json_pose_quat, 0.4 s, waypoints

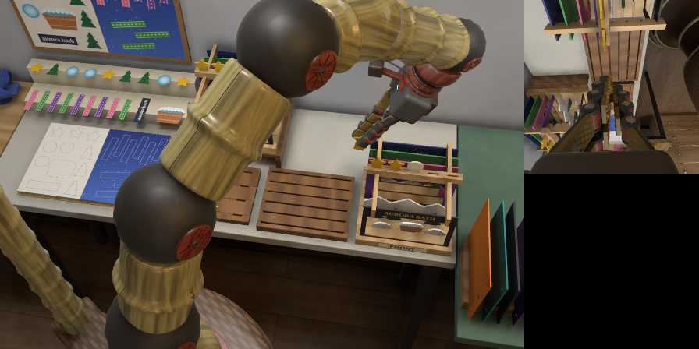R 577 56 253, -24 38 -89, -83 -55 -1, 2. Base. Camera -62 -368 1172, 39 45 -81, 70 -71 -6
{"arm": {"position": [0.577, 0.056, 0.253], "rotation": [0.112, -0.858, 0.459, 0.201], "gripper": 0.002}, "base": [0.000, 0.000, 0.000]}

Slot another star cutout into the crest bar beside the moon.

{"arm": {"position": [0.641, -0.029, 0.257], "rotation": [0.120, -0.854, 0.457, 0.216], "gripper": 0.000}}
